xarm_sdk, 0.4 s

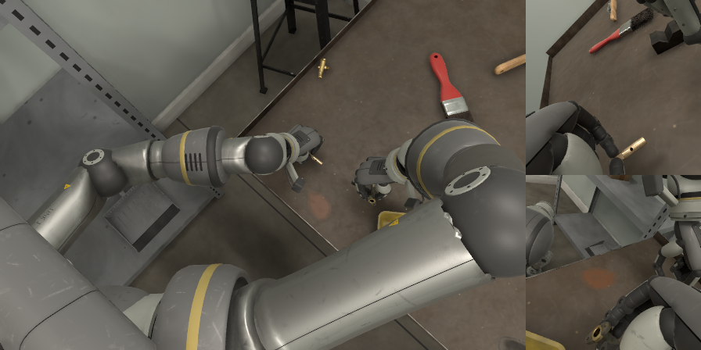R 446 -417 60, -23 -7 -97, 36 92 -15, 9, tips 13 28 104, 20 47 106, 4 52 104, -8 36 47, -18 35 43. L 554 -293 33, 0 0 -100, -70 71 0, 0, tips 15 -31 90, 16 -45 91, 5 -38 53, -8 -36 47, -19 -35 43. Camera 240 -333 875, 30 17 -94, -1 -98 -18
right.set_servo_cartesian([445.9, -416.7, 60.4, -171.3, -11.0, 157.2])
right.set_gripper_position(94)
right.move_thumb(12.5, 27.8, 103.6)
right.move_index(19.7, 47.2, 106.1)
right.move_middle(3.9, 51.6, 103.8)
right.move_ring(-8.4, 35.9, 47.0)
right.move_little(-18.1, 34.9, 42.6)
left.set_servo_cartesian([554.3, -293.5, 33.2, 180.0, 0.3, -135.5])
left.set_gripper_position(0)
left.move_thumb(15.1, -31.1, 90.5)
left.move_index(15.8, -45.4, 91.2)
left.move_middle(5.2, -37.6, 52.9)
left.move_ring(-8.2, -36.3, 47.3)
left.move_little(-18.6, -35.4, 42.7)

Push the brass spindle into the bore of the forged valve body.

right.set_servo_cartesian([454.3, -408.8, 68.2, -171.3, -11.0, 157.2])
right.set_gripper_position(1)
right.move_thumb(15.2, 41.6, 99.0)
right.move_index(17.0, 34.5, 101.1)
right.move_middle(4.7, 47.4, 102.3)
right.move_ring(-8.8, 35.3, 47.4)
right.move_little(-17.7, 34.9, 42.6)
left.set_servo_cartesian([552.7, -284.5, 52.8, 180.0, 0.2, -135.5])
left.set_gripper_position(2)
left.move_thumb(17.0, -43.3, 83.0)
left.move_index(17.8, -34.9, 84.7)
left.move_middle(5.1, -37.6, 52.9)
left.move_ring(-8.2, -36.5, 47.3)
left.move_little(-18.4, -35.4, 42.6)
